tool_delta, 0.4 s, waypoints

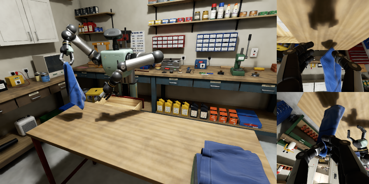R -547 181 1080, 3 86 -50, 85 24 47, 0, tips 0 -4 142, 23 5 144, 0 14 147, -23 6 145. L -308 449 1031, -61 77 20, -39 -7 -92, 50, tips 0 34 145, 23 -33 147, 0 -33 147, -23 -33 147. Base. Camera 1463, -2 37 93, 100 5 0

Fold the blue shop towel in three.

R497501499500487477499t500509496i500498499m500490496r500498499 L499493495503502501501t500500500i500500500m500500500r500499500 B500500500
